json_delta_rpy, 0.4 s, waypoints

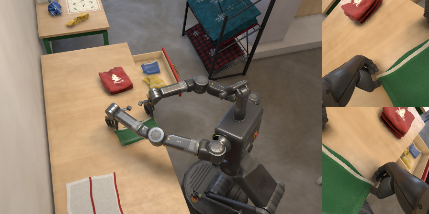R 584 111 819, -35 14 -93, 86 -35 -37, 23, tips 15 28 124, 21 66 125, 4 66 125, -13 66 122, -27 68 109. L 696 324 819, -29 18 -94, -80 50 34, 24, tips 15 -27 124, 21 -67 125, 4 -66 125, -13 -67 121, -28 -69 109. Base. Camera -87 1065 2383, 33 -53 -78, -81 -59 6

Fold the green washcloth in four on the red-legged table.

{"right": {"position": {"x": -5.2, "y": 2.6, "z": 44.3}, "rotation": {"roll": -3.2, "pitch": -7.0, "yaw": 1.9}, "grip": 0.37, "thumb": {"thumb_x": -0.1, "thumb_y": -6.7, "thumb_z": 0.0}, "index": {"index_x": 0.1, "index_y": 7.1, "index_z": 0.0}, "middle": {"middle_x": 0.0, "middle_y": 7.1, "middle_z": 0.0}, "ring": {"ring_x": 0.0, "ring_y": 7.1, "ring_z": 0.0}, "little": {"little_x": 0.0, "little_y": 7.0, "little_z": 0.1}}, "left": {"position": {"x": -3.7, "y": 2.0, "z": 43.6}, "rotation": {"roll": -3.5, "pitch": -5.3, "yaw": 2.8}, "grip": 0.38, "thumb": {"thumb_x": -0.1, "thumb_y": 6.6, "thumb_z": 0.0}, "index": {"index_x": 0.0, "index_y": -6.7, "index_z": 0.0}, "middle": {"middle_x": 0.0, "middle_y": -6.9, "middle_z": 0.0}, "ring": {"ring_x": 0.0, "ring_y": -7.1, "ring_z": 0.0}, "little": {"little_x": 0.0, "little_y": -7.1, "little_z": 0.1}}}
